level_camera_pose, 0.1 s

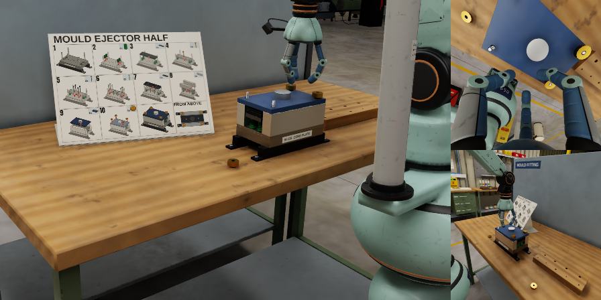R 198 284 1306, 1 100 0, 74 -1 68, 42, tips 0 -29 146, 26 15 146, -25 15 146. Base. Camera 1380, 1 35 94, 100 -4 0
R549571576501600500574499568042t500500500i500500500m500500500 B500500500

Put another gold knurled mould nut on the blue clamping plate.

R540571569500600500543500590042t500500499i501501500
